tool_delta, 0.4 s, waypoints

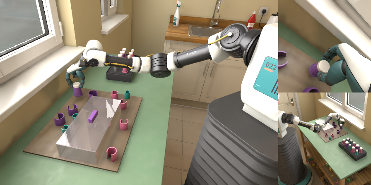R -295 515 827, 0 100 0, -98 0 18, 32, tips 15 23 124, 23 70 125, 6 70 125, -10 40 60, -21 39 54. Base. Camera 616, 3 55 83, 100 -5 0

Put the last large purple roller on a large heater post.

R454492469500500521485t501511498i500494499m500494499r500501497l500501498 B500500500
